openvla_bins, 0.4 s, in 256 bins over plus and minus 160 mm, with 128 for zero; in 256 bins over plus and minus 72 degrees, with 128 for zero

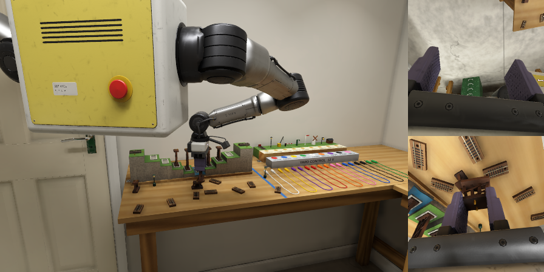R -13 116 940, 1 97 23, -17 23 -96, 29. L -555 -365 844, 0 97 24, 99 4 -16, 94. Base. Camera 444, 0 -97 -24

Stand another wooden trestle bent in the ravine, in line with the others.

49 93 170 128 105 123 1 128 128 128 128 128 128 255 128 128 128
